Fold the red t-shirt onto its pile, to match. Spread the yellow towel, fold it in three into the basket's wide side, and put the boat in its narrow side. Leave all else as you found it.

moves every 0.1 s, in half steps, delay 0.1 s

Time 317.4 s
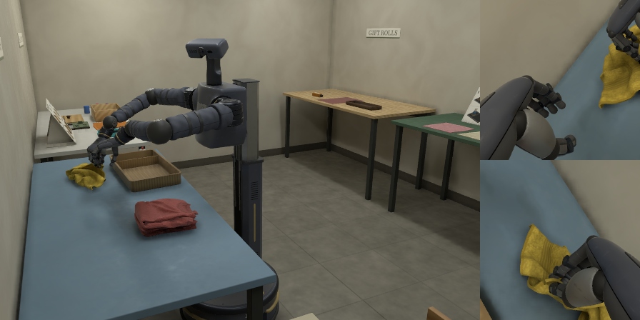C517 R319663755501600500442500418000t515538625i522551626m503549626r488547622l472548609e376591838 L342647707472596503596528490042t515481624i521425626m504424625r487424622l472422609e420596634

R493488522501510499500 L470550530501502516500t500498500i500502500m500502500r500502500l500502500e486544532
R495488524501510499500 L469548528502502514500t500493499i500504499
R495490521500508500500 L472546526502502511500t500501500i500500499m500502500r500501500
R498494513501506501500 L484528518501502507500i500499500
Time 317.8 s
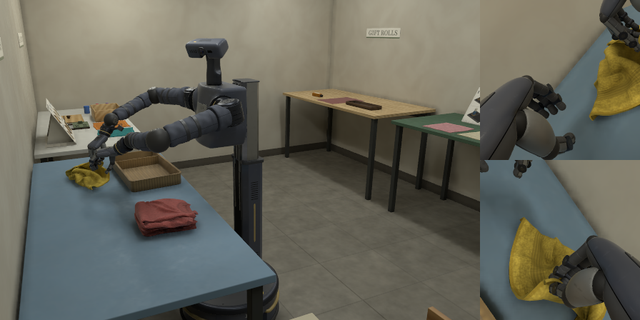C517 R318660760501600500437501423000t515538625i522551626m503549626r488547622l472548609e378590841 L334658713463593505592537489034t515476624i521429625m504426625r488426622l472424609e418606641

hold
R501498499500500500500
hold
hold
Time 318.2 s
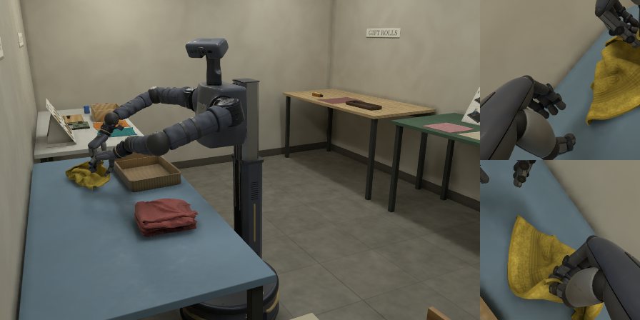C517 R318660760501600500436501423000t515538625i522551626m503549626r488547622l472548609e378590841 L334659714462592505592539488038t515479624i521426625m504427625r488426622l472424609e418607642

L500500500
L490510507499504499500t500498500i500502500r500501500l500501500
R500500500 L472526517499514496500t500493499i500504499m500501500
L461538525499520493500t500498500i500501500r500502500l500502500
L456542526498522491500t500492499i500504500m500503500r500501500
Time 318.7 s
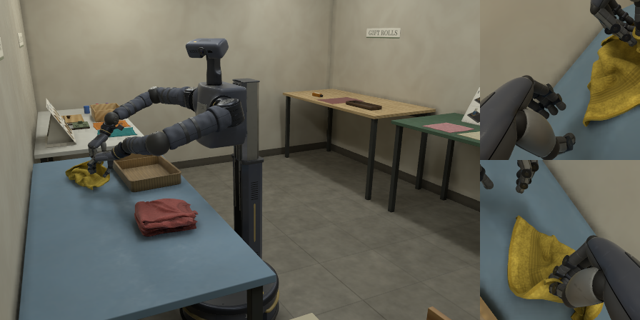C517 R318660760501600500436501423000t515538625i522551626m503549626r488547622l472548609e378590841 L330663717464593507591536482033t515476624i521429625m504427625r488427622l472424609e415607646

L456540526496522493500t500501500i500500501m500500501r500501500e472486550
Re499494499 L458540525499522493500t500503500m500501500e472486555
L468534521499516496500t500505501e482502549
L484528509499508499500e496520528
